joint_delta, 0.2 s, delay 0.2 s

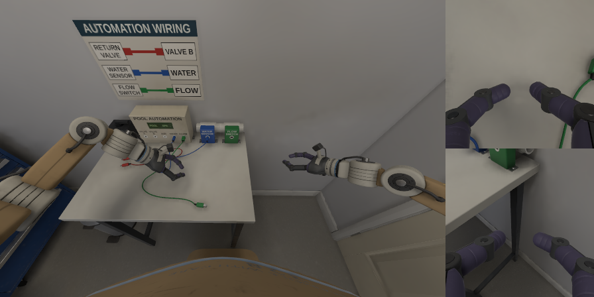R joints 29 65 -52 104 -21 -5 151, 472 -280 92, 63 53 -56, 65 -76 1, 28, tips 0 -23 146, 0 22 147. L joints 45 35 -37 95 -83 -17 143, 420 166 87, 16 -52 -84, -96 -28 -1, 20, tips 0 19 146, 0 -18 146. Torso joints 585. Base. Head 0 49. Camera 95 -1 592, 66 0 -75, 0 -100 0

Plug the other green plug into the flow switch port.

R500500500500500500500501t500499500 L583524320610501556536499i500500500 B500500500
